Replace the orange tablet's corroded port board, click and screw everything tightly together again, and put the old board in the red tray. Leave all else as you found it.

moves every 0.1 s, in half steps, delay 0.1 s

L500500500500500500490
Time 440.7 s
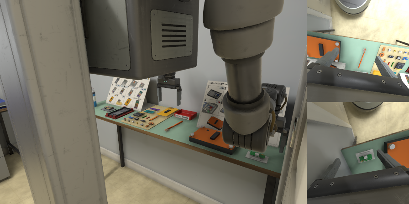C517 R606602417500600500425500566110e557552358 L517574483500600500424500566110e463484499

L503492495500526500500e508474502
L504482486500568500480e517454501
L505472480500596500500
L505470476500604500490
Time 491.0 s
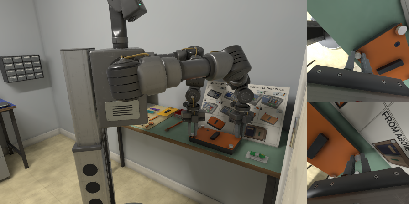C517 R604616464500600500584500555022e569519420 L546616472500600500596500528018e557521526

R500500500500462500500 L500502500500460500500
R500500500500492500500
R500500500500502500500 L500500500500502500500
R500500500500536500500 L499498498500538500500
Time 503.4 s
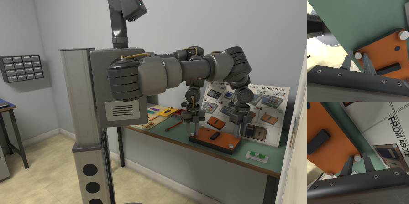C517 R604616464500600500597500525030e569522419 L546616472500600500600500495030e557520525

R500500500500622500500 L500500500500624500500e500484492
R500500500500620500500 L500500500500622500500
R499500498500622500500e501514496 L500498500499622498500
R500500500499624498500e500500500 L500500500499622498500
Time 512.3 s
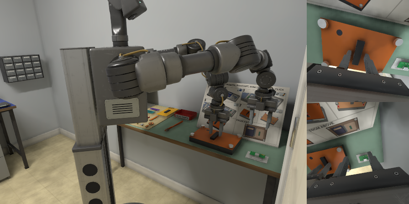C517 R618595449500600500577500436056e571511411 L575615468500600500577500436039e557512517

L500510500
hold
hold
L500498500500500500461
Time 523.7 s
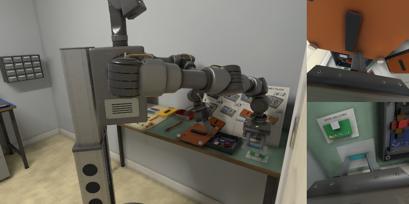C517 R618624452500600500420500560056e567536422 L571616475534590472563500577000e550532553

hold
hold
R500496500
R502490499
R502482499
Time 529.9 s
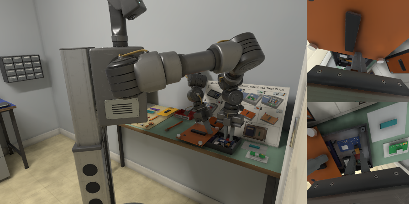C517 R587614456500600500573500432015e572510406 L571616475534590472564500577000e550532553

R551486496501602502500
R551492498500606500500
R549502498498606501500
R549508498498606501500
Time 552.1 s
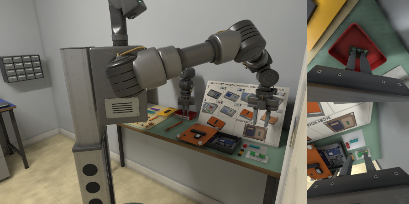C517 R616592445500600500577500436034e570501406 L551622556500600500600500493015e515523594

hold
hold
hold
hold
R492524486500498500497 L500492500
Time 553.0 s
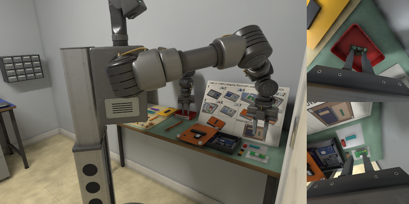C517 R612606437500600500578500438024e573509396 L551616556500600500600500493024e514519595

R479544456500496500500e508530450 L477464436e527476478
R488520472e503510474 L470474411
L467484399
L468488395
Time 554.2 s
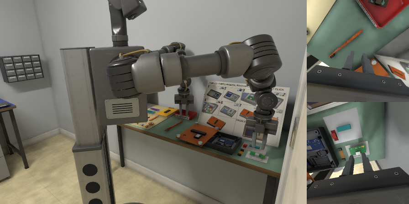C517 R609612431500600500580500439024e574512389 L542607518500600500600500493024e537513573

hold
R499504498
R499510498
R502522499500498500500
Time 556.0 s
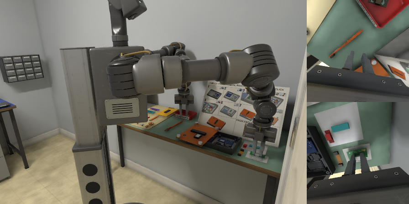C517 R610621431500600500580500440015e575519391 L542607518500600500600500493024e537513573

R500484500
R499472498
R494464502
R472462518500502500500
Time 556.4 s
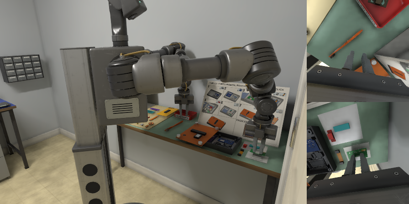C517 R609615431500600500580500440015e575515389 L542607518500600500600500493024e537513573

R445470534
R426482546500504500500
R414492554
R410500557501504502500
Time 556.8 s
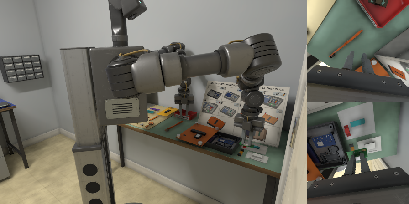C517 R595611440501600500579499438015e574511390 L542607518500600500600500493024e537513573

R412502556
R423510549501502502500
R437516541500502500500
R463522523
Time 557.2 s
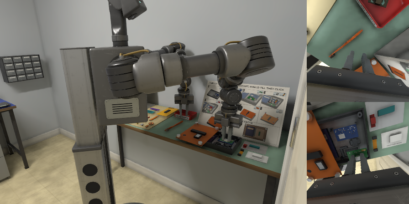C517 R579613451500600500577500437015e574514397 L542607518500600500600500493024e537513573

R488520508
R500514500
hold
hold
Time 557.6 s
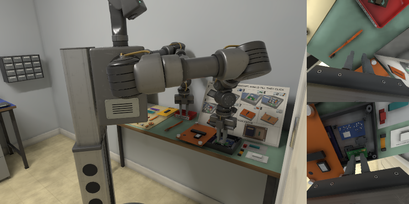C517 R577616452500600500577500436015e574516399 L542607518500600500600500493024e537513573

hold
R500512500e501502502
R499524498
R499526498
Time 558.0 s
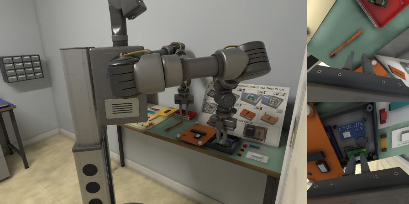C517 R577618452500600500577500437015e574517399 L542607518500600500600500493024e537513573

R500520500
R500514500
R500508500
R500508500
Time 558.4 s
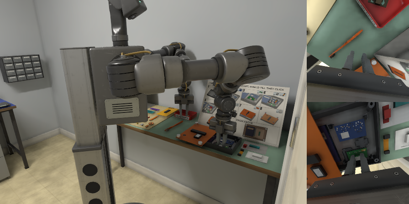C517 R577622452500600500577500436015e574520400 L542607518500600500600500493024e537513573

R500508500
hold
R500502500
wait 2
R500500500500500500510
R500500500500500500509
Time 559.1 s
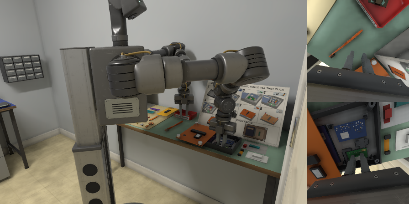C517 R577622452500600500577500437015e574520400 L542607518500600500600500493024e537513573

hold
hold
R498496499
R498490499
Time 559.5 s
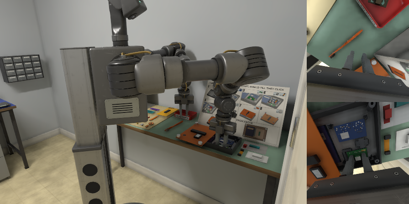C517 R577622452500600500577500437024e574520400 L542607518500600500600500493024e537513573

R500476500
R500464500
R485458513500500500503
R457460531
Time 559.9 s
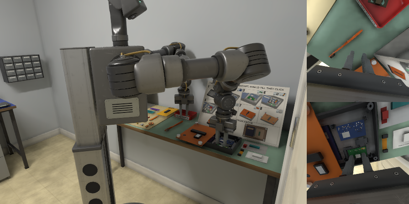C517 R577616452500600500577500436024e574515400 L542607518500600500600500493024e537513573

R431468551500500500508
R414478564
R416486564
R428490554
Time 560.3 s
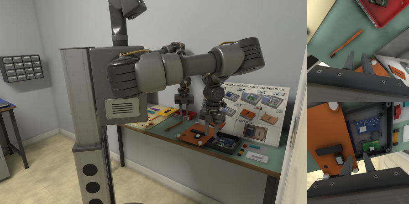C517 R562610463500600500577500437032e571513411 L542607518500600500600500493024e537513573

R454494534e486494544
R479498514
R497500503500502500503
R500500500
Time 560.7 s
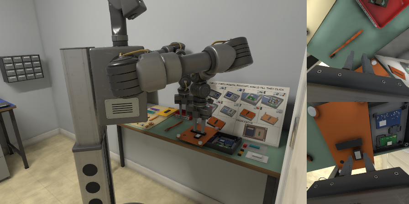C517 R554609469500600500577500436032e569512417 L542607518500600500600500493024e537513573

hold
hold
hold
R500514500
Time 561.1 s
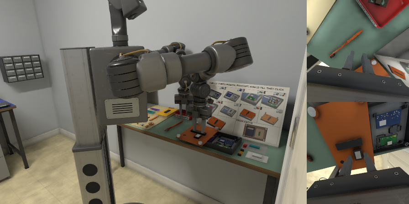C517 R554609469500600500577500436035e569512417 L542607518500600500600500493024e537513573

R501526502501502502500
R501528502
R500522500500500500500
R500516500
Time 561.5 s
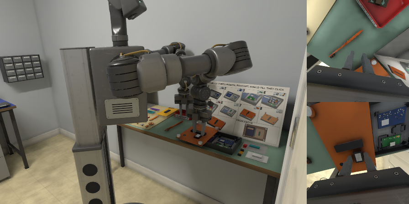C517 R554614469499600500576501435035e569516418 L542607518500600500600500493024e537513573

R499510498
R499504498
hold
R500500500500500500465
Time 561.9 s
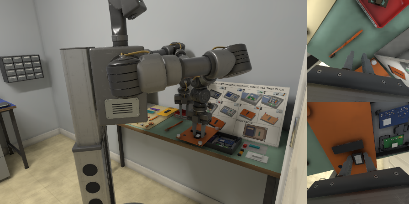C517 R554616469500600500576500435035e569518418 L542607518500600500600500493024e537513573

hold
hold
hold
hold
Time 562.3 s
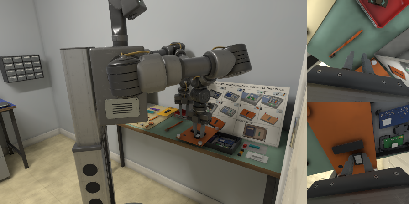C517 R554616469500600500576500435027e569518418 L542607518500600500600500493024e537513573

hold
R500492500
R504484499
R523478487
R547476476
R569482466
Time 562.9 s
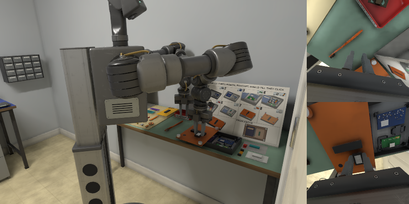C517 R557613468500600500576500435027e570514414 L542607518500600500600500493024e537513573

R578496461500498500500
R571508463
R556516471
R531520485
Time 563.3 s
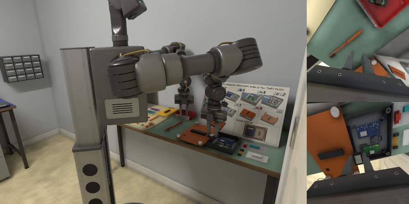C517 R572612460499600500577500436027e573514406 L542607518500600500600500493024e537513573

R511520495
R500514500
hold
hold
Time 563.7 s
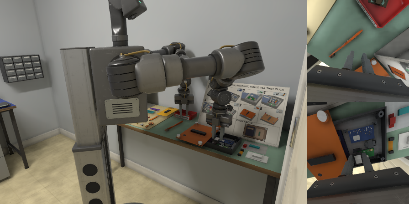C517 R575616459500600500577500436027e573516406 L542607518500600500600500493024e537513573

hold
R500510500
R500520500500498500500
R500522500
R500520500
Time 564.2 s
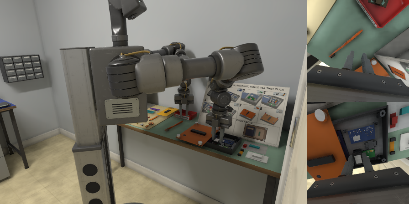C517 R575618459500600500577500437027e573519406 L542607518500600500600500493024e537513573

R500514500
R500508500
R500508500
R500510500
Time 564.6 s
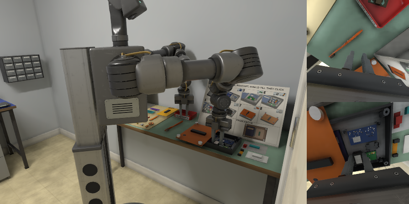C517 R575621459500600500577500437027e573520407 L542607518500600500600500493024e537513573

R500506500
R500502500
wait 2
R500502500500500500510
R500502500500500500507
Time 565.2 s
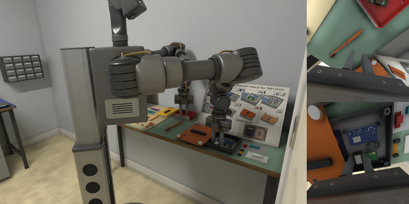C517 R575621459500600500577500437028e573521407 L542607518500600500600500493024e537513573

hold
hold
R499498498
R499492498
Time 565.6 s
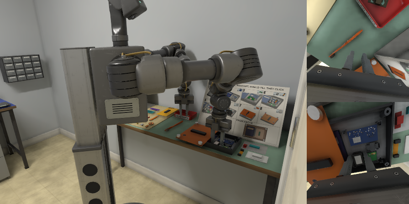C517 R575622459500600500577500437034e573521407 L542607518500600500600500493024e537513573

R500484500
R500472500
R503464497500508500508
R520464482500542500500e502476479
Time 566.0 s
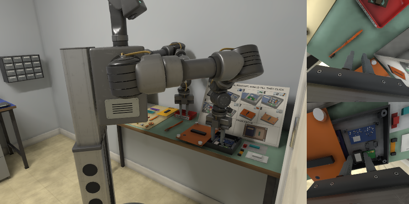C517 R575616459500600500576500435034e573517406 L542607518500600500600500493024e537513573

R538470466500582500516
R551482454500604500500
R553494453500610500508
R553500453500612500500
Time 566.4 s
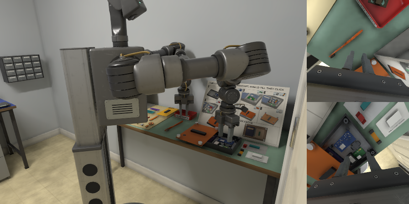C517 R585612450500600500517500401058e574517396 L542607518500600500600500493024e537513573

R551500454500612500507e504510462
R548500457500604500500e503502466
R543500463500592500500e500492479 Le501496498
R525500478500554500500e500490492
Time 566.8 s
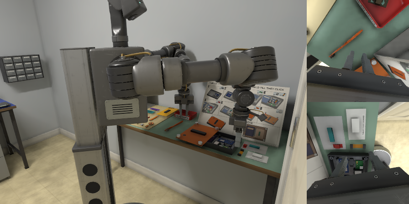C517 R595612441500600501444500417065e575519389 L542607518500600500600500493024e537513573

R510498491
R500500500500502500500
hold
R500502500
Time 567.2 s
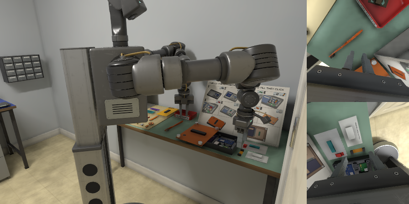C517 R596612440500600501437500422065e575518389 L542607518500600500600500493024e537513573

R500516500
R500530500
R500538500
R500540500
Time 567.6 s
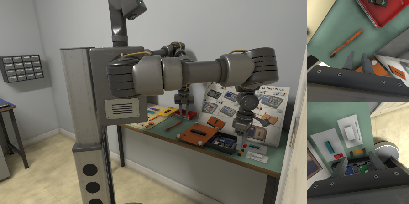C517 R596618440499600500437500422065e575522390 L542607518500600500600500493024e537513573

R500532500
R500524500
R500516500
R498510501
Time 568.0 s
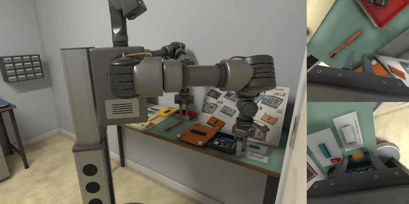C517 R596623440500600500437500422065e575526391 L542607518500600500600500493024e537513573

hold
hold
R500500500500500500460
R500500500500500500460
R500500500500500500460
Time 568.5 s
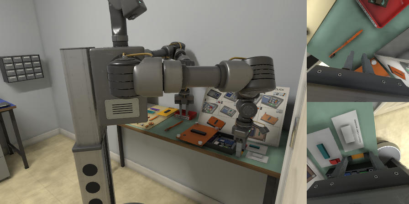C517 R596624441500600500437500422061e575526391 L542607518500600500600500493024e537513573

R500498500500500500460
R500498500500500500490
R500500500500500500490
R500500500500500500490
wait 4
R498496499
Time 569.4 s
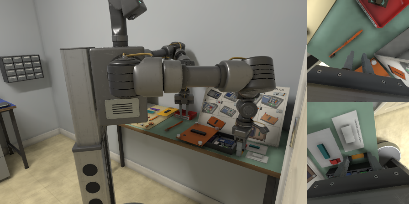C517 R596624441500600500437500422055e575526391 L542607518500600500600500493024e537513573

R498490499
R500480500
R500472500
R500464500
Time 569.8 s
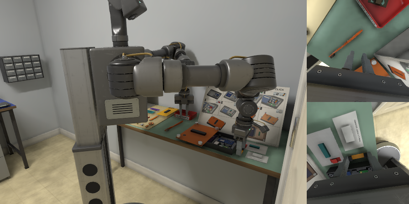C517 R596621441500600500437500422055e575523390 L542607518500600500600500493024e537513573

R497458505
R482460530
R465468558498502501500
R456492573
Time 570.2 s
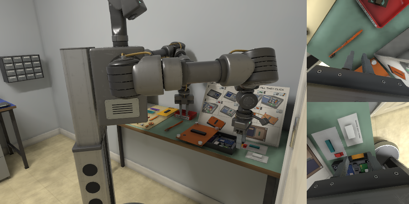C517 R593613445500600501437500422055e575519394 L542607518500600500600500493024e537513573

R461512567500502500500
R474522541e495512535
R491522511
hold
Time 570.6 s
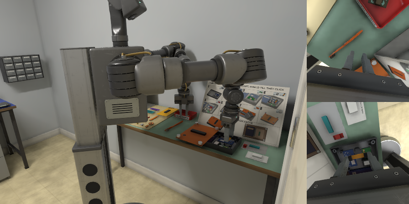C517 R587615456500600500436500423055e574521402 L542607519500600500600500493024e537513573

R501504498
hold
hold
R500510500
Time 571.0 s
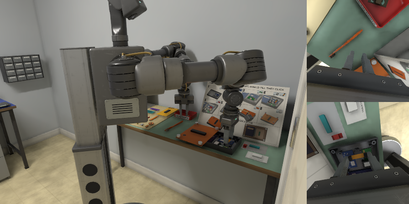C517 R587616456500600500436500423055e574522402 L542607518500600500600500493024e538513573

R500520500
R500524500499500498500
R499520502
R499514502
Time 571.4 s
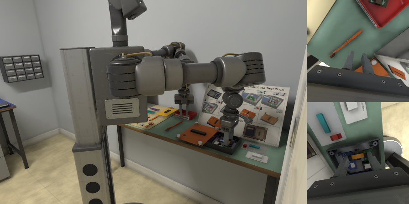C517 R587620456500600500436500423055e574525403 L542607518500600500600500493024e537513573

R500510500
R499512498
R500514500
R500520500
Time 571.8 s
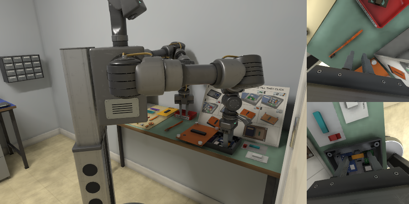C517 R587622456501600501436501423055e573526403 L542607518500600500600500493024e537513573

R500524500
hold
hold
R500514500
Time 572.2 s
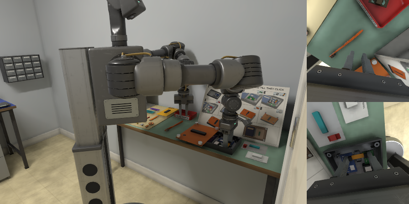C517 R587622456501600500436501423055e573526403 L541607518500600500600500493024e538513573

R500506500
R500502500
R500500500501500502510
hold
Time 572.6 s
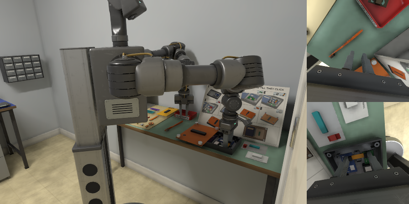C517 R587622456501600500436500423055e574526403 L542607518500600500600500493024e537513573

hold
hold
hold
R500494500
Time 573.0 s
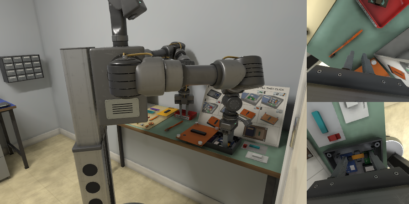C517 R587622456500600500436500423065e574526403 L542607518500600500600500493024e537513573

R500488500
R500480500
R500472500
R500462500
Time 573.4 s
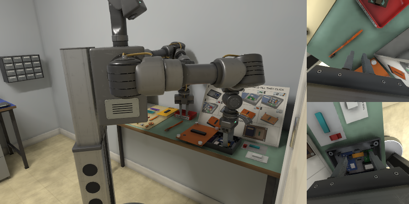C517 R587618456500600500436500423065e574523402 L542607518500600500600500493024e537513573

R499458498
R499472498
R500488500
hold
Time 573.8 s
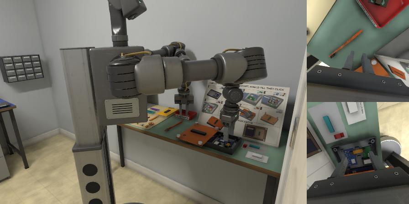C517 R587612456500600500436500423065e574519401 L542607518500600500600500493024e537513573

hold
hold
R522500498500498500489
R549500496500496500470
